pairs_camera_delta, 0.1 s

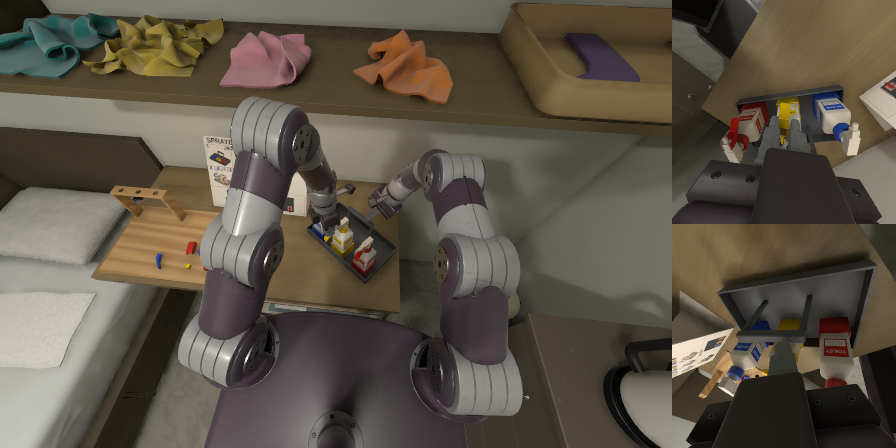R 120 -25 902, -41 47 78, 63 77 -13, 0. L -25 17 808, 5 55 84, -43 -75 51, 15. Base. Camera 916, 0 -55 -84

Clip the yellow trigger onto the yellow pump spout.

R: position x=-1 y=+10 z=+17 rotation rx=+0.1 ry=+0.5 rz=-0.9 grip=+1 | L: position x=+0 y=+10 z=+16 rotation rx=-0.6 ry=-6.9 rz=-5.0 grip=-15
